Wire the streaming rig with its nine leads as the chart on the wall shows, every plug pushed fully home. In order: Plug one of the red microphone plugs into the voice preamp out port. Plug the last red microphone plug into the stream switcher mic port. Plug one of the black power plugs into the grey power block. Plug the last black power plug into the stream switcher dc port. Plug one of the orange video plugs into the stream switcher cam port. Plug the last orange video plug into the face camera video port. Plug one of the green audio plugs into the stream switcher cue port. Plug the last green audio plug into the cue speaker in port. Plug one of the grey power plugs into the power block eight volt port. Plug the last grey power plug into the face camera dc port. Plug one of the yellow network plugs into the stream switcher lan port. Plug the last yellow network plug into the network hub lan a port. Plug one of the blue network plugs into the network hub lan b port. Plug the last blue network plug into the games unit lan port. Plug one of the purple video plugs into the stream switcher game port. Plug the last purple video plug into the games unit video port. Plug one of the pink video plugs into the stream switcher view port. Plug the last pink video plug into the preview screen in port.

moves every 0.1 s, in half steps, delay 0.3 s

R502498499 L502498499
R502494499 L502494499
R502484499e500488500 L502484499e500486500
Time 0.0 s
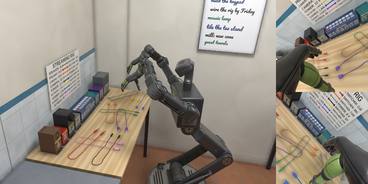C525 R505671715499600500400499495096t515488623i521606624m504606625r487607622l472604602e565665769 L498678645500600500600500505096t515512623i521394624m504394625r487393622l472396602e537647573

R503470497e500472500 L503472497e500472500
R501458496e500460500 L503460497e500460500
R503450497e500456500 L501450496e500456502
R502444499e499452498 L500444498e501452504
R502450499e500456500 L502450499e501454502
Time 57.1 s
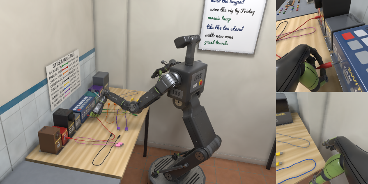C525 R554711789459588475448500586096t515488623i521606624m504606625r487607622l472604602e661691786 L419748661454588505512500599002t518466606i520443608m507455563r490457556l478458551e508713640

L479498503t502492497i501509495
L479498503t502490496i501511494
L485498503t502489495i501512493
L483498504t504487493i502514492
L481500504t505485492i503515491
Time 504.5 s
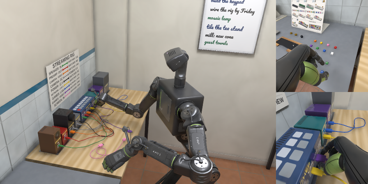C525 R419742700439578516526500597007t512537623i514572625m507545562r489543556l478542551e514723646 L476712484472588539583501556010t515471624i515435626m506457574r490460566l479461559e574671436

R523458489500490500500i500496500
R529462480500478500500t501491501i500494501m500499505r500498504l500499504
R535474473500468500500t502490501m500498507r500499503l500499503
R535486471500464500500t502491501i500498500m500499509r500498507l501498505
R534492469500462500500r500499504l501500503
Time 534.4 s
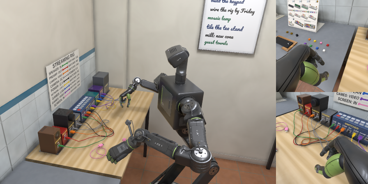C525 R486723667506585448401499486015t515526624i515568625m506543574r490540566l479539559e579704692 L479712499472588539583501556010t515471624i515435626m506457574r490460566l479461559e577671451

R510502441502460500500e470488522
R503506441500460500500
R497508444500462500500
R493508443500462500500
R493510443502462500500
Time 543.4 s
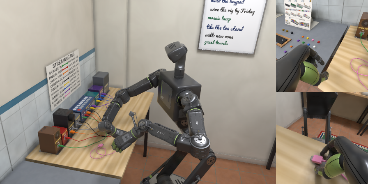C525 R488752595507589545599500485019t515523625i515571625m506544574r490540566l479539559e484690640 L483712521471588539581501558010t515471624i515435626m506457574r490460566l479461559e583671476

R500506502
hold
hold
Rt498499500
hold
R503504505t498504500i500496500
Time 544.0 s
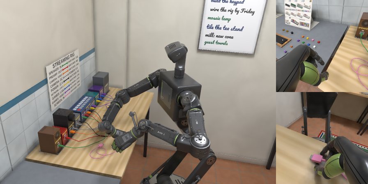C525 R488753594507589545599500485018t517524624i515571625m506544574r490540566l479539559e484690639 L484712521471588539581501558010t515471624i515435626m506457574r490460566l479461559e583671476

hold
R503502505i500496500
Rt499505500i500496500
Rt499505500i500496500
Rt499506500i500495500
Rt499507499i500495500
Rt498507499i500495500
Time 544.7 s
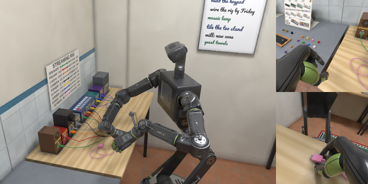C525 R488753595506589545599501485014t516526625i516566625m506544574r490540566l479539559e484690639 L483712521471588539581501558010t515471624i515435626m506457574r490460566l479461559e582671476

Rt498503499i500499500
Rt499513496i501489496m500500499r500500499l500500499
R501500502t500523492i503480492m500500497r500500497l500500497
R501486504t501530489i505473488l501500497
R501466504498500500500m500500497r500500497
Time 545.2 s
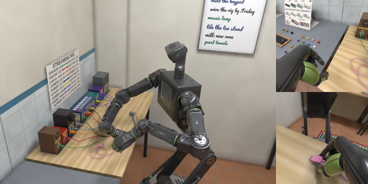C525 R488753595507589545599500485009t517529625i515562626m506544574r490540566l479539559e484690639 L484712521471588539581501558010t515471624i515435626m506457574r490460566l479461559e583671476

R501450506498504500500t502521493i504480492m500500497r500500497l501501498
R502446509498508500500t502512497i502488496m500500497l500500498e480468524
R502454517500518500500m500500497r500500497l500500498e479464538
R502464525500528500500t502514496i501486495m500500497r500500497l500500498e483476556
R503472530498536500500m500500497l500501498e489488567
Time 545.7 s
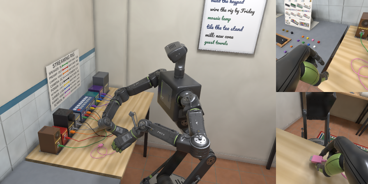C525 R488745595508589544599500483007t515531624i517561625m506544570r490540562l479540555e483689642 L483712521471588539581501558010t515471624i515435626m506457574r490460566l479461559e583671476

R505476530496538501500t501514496i501488496m500500497r500501497l500501498
R505476532498538501500t502513496m500500497
R505478532498538500500l500501499
R503478530498538500500m500501498r499501499l500501499
R505478530498538501500
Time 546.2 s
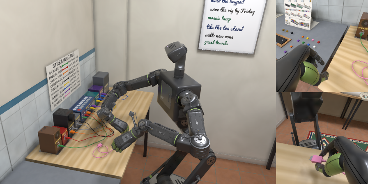C525 R489737601519590539590500456007t516530625i516561625m507544565r491541558l479541552e478683658 L483712521471588539581501558010t515471624i515435626m506457574r490460566l479461559e583671476

R505478532498538501500
R505478532498538501500r500502499
R505478532498538501500
R507478532500538502500
R507478532500538502500
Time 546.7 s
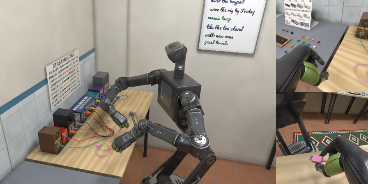C525 R490732609530591528569500428008t516530624i515561625m507545563r490542556l478542551e481681678 L483712521471588539581501558010t515471624i515435626m506457574r490460566l479461559e583671476

R505480530500538502500
R506480528498536501500
R506482526498532501500
R505484522500524502500
R503490515500516500500
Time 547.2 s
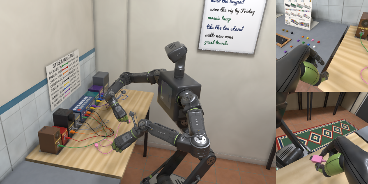C525 R492726616536592515540500408008t516530624i515561625m507545563r490543556l478542551e488678697 L483712521471588539581501558010t515471624i515435626m506457574r490460566l479461559e583671476

R503494507500508500500
hold
hold
hold
hold
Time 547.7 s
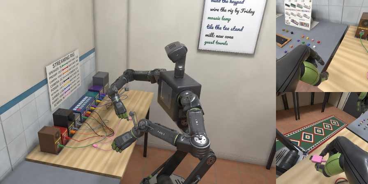C525 R492723620537593508524499403008t516530624i515561625m507545563r490543556l478542551e494675707 L483712521471588539581501558010t515471624i515435626m506457574r490460566l479461559e583671476

Re506522499
Re511540496
Re513546495
Re514546493
Re515548489
Re515550487
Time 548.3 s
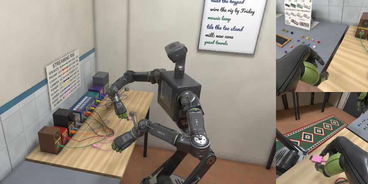C525 R492723620537593508524499403008t516530624i515561625m507545563r490543556l478542551e495679707 L483712521471588539581501558010t515471624i515435626m506457574r490460566l479461559e583671476

Re516552483
Re517554479
Re518554473
Re521556470
Re520556466
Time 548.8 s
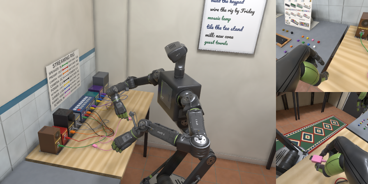C525 R492724620537593508524499403008t516530624i515561625m507545563r490543556l478542551e499692704 L483712521472588539581501558010t515471624i515435626m506457574r490460566l479461559e583671476

Re518548465
hold
hold
hold
Ri502487496
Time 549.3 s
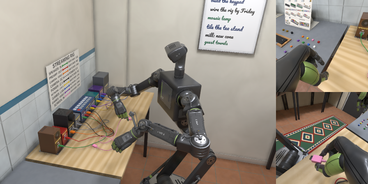C525 R492724620537592508524499403008t516530624i515561625m507545563r490543556l478542551e505706696 L483712521472588539581501558010t515471624i515435626m506457574r490460566l479461559e583671476

hold
R502496509500504502500
R506492526500510502500
R510486547500516500500
R512480571500524500500
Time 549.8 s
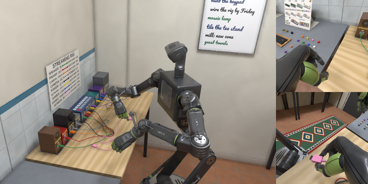C525 R492724620537592509524499403008t516530624i515561625m507545563r490543556l478542551e505707696 L483712521471588539581501558010t515471624i515435626m506457574r490460566l479461559e583671476

R515476586500530500500e568458596
R518476592500534500500
R519476588500534500500t502517495i503483494
R517478578500528500500t503520493i504480492e583448566
R514480571500526500500t503523492i504478491e583488534
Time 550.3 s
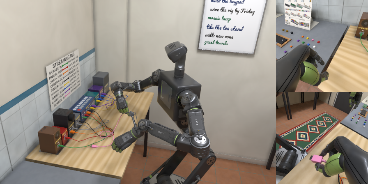C525 R495720634537593502507499400008t516530624i515561625m507545563r490543556l478542551e516700712 L483712521471588539581501558010t515471624i515435626m506457574r490460566l479461559e583671476

R514480573500528500500t503525491i504475489e589520513
R516476584502530500500t503528489i504473487e595534499
R518478590502532499500
R520480591502534499500 L502498500
R519482585502536499500i505474488
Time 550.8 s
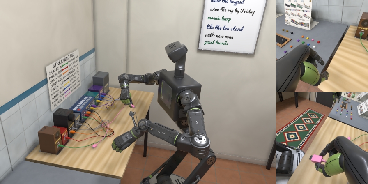C525 R498714654535593491479498402007t517531624i516561625m507545563r490543556l478542551e539692728 L483712521471588539581501558010t515471624i515435626m506457574r490460566l479461559e583671476

R519486576502538499500e571516486
R519492568502538499500e565510484
R519496560500536498500e563506484
R517498551500536498500e563496486
R516502547500536498500t502524491i504476490e558492487
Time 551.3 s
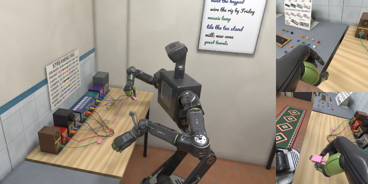C525 R503709677530593481449499414007t517531624i516560625m507545563r490543556l478542551e562700724 L484712521471588539581501558010t515471624i515435626m506457574r490460566l479461559e582671476

R516502545500538498500t501516495i502484494e556500480
R516502545500538498500t501512497i500487496
R517502543500536498500i499487495
R517502543500536500500
R515502542500536500500t502513496
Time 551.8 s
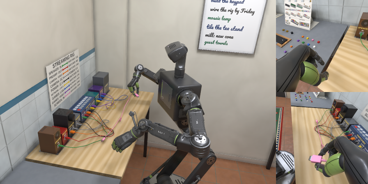C525 R507709691523593471423499437007t516531624i519561625m507545563r490543556l478542551e578700720 L484712521471588539581501558010t515471624i515435626m506457574r490460566l479461559e582671476

R515502542502536499500e529514472
R515502542500538498500e524520469
R515502542500538500500e524516469
R515502542500536500500
R515502540500536498500
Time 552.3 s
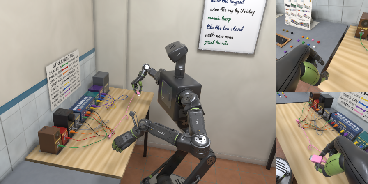C525 R511709702512593465406500466008t517530625i516560625m507545563r490543556l478542551e589703712 L484712521471588539581501558010t515471624i515435626m506457574r490460566l479461559e582671476

R515502540500536498500
R517502543500536500500
R515502540500536500500
R514500538502534500500
R510500529502528499500
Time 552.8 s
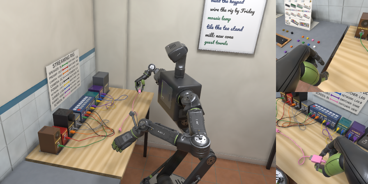C525 R515710714500593462400500500008t517530625i516560625m507545563r490543556l478542551e595705705 L484712521471588539581501558010t515471624i515435626m506457574r490460566l479461559e582671476

R507500522500520498500
R503500513500512500500
hold
hold
hold
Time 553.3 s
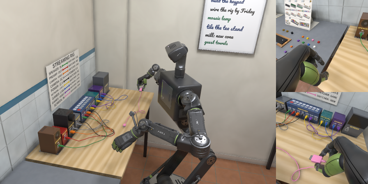C525 R518710723490593464404500528008t517530625i516560625m507545563r490543556l478542551e599706700 L484712521471588539581501558010t515471624i515435626m506457574r490460566l479461559e582671476

hold
hold
R497500497
hold
hold
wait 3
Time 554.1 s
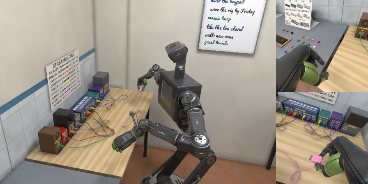C525 R518711723488593464405500530008t517530625i516560625m507545563r490543556l478542551e599706700 L484712521471588539581501558010t515471624i515435626m506457574r490460566l479461559e582671476

hold
R498502508498506500500t501513497i501489497
R496506518496514501500t501512497i501490497
R492512527496524501500t501511497
R490518535495530503500
R491520541493534504500t500510498
R490520543493538504500t500509498i501490497
R490520543493538503500t500510497i502489496
R490520543493538504500
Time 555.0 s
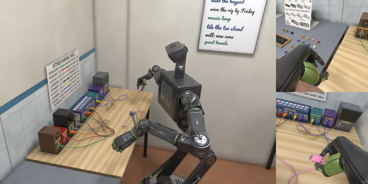C525 R516713729481591463410500544008t518530625i515561625m507545563r490543556l478542551e599708698 L484712521471588539581501558010t515471624i515435626m506457574r490460566l479461559e582671476

R490520543495538505500t500510497i501491497
R488520542497538505500t500511497i501490497e479526483
R488522542496538507500
R489522540496538507500t501513496i502488496
R489528539496536507500t501515496i502486495
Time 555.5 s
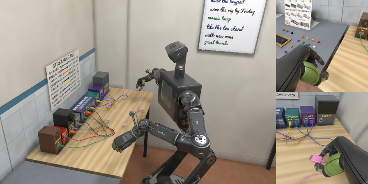C525 R513719741465587466431500572008t517530625i516561625m507545563r490543556l478542551e596713695 L484712521471588539581501558010t515471624i515435626m506457574r490460566l479461559e582671476

R490536535496536509500t500509498i501491497
R491550529495536511500t500510498i502490497
R490560524495536513500t500512497i502488496
R491566521496534516500t500511497i501490497
R492566517499530514500t501513496i502488496
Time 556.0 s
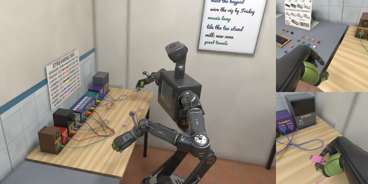C525 R510726752448582477459500591008t517530625i515561625m507545563r490543556l478542551e590720689 L484712521471588539581501558010t515471624i515435626m506457574r490460566l479461559e582671476

R493560511500522510500t501515496i502486496
R494552507499516506500t501512497i502488496
R499544504499508504500t500510498i501489497
R500536502t500508498i501490497
R500530500502502500500
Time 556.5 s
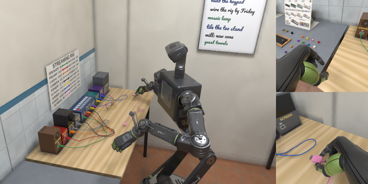C525 R507742758434574490486500599008t517530625i516561625m507545563r490543556l478542551e581729675 L484712521471588539581501558010t515471624i515435626m506457574r490460566l479461559e582671476

R500526500
R500516500
hold
R500504498t501512497i502489497
Rt500514496i502487496
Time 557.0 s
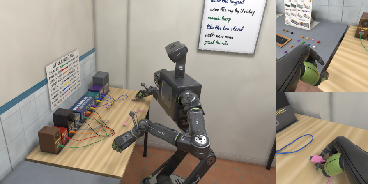C525 R507752759432573493490500600008t517530625i515561625m507545563r490543556l478542551e579731671 L484712521471588539581501558010t515471624i515435626m506457574r490460566l479461559e582671476

Rt501516495i503485494
Rt501518494i503483493
R499504498t501520493i503480492
R495502497499506498500
R491502496499512498500
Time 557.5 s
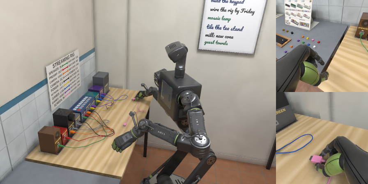C525 R507752759432573494490499600008t517530625i516561625m507545563r490543556l478542551e579731671 L484712521471588539581501558010t515471624i515435626m506457574r490460566l479461559e582671476

R485500492499520498500i503481493e469514476
R480500489499528496500e464514471
R476498488499534494500e456514469
R476496490497536493500e448512469
R476498490499536496500e443510470
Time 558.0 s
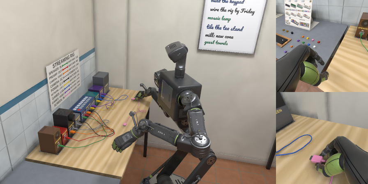C525 R506752758433574499499500600008t517530624i515561625m507545563r490543556l478542551e575732668 L484712521471588539581501558010t515471624i515435626m506457574r490460566l479461559e582671476

R476500490499536496500e443508472
R478502491499534496500t501516495i503483493e448506478
R479502493499530496500t501518495i503481493e456504486
R485502494499522498500t501519494i504480492e471502493
R490502498499514498500e480500497
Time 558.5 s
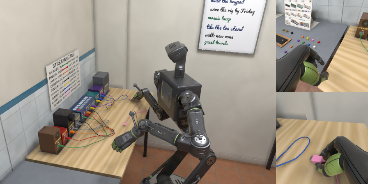C525 R500752756439577519530500595007t517531624i515561625m507545563r490543556l478542551e561736660 L484712521471588539581501558010t515471624i515435626m506457574r490460566l479461559e582671476

R496502499e490500500
R498502501500502500500e498500501
Rt501517495i501482493
Rt501519494i501480492
Rt501515496i501485495
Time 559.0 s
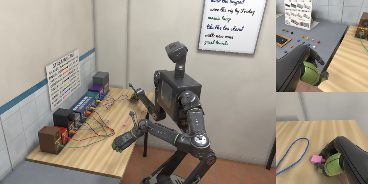C525 R497752755445578529547500588008t517531624i518561625m507545563r490543556l478542551e554736658 L484712521471588539581501558010t515471624i515435626m506457574r490460566l479461559e582671476

R500502500t500505499i502495499
Rt500499500i501501500
Rt500497500i501503500
Rt500495500i501505500
Rt499491499i500511500m500499505r500498504l500498504
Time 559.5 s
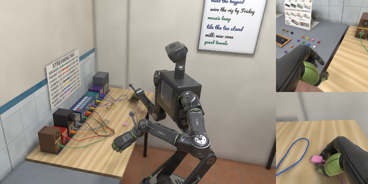C525 R497752755445578529547500588008t517530625i516561625m507545563r490543556l478542551e554736658 L484712521471588539581501558010t515471624i515435626m506457574r490460566l479461559e582671476

Rt498490499i499512500m500499506l500499503
Rt497492500i498510500m500500506r500498507l501498506
Rt497495500i497507500m500500506r500500504
Rt498502500i498503500m500500506r500499506l501499505
Rt500512499i500491499m500499503r500500502l500500501
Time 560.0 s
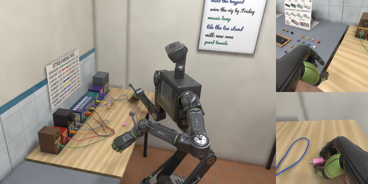C525 R497753755445578529547500588021t517522624i517570625m507544567r490541559l478540554e554736658 L484712521471588539581501558010t515471624i515435626m506457574r490460566l479461559e582671476

Rt501520496i502483497m500500497r500500498l500501498
Rt501521495i502480495m500500497r500500497l501500497
Ri502487497m500500497r500500497l501501497
R500496502499494498500t500506499i500494499m500500497r500500497l501501498e513498513
R500494502497488495500t500500501i500500501l500500498e532498530
